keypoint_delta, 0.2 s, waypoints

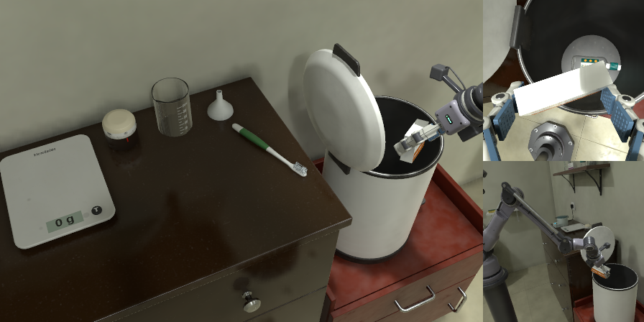R 338 781 734, -43 87 25, 78 22 59, 88. Camera 1187, -1 75 66, 100 1 0

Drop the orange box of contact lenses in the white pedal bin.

R479528541515510509512504484
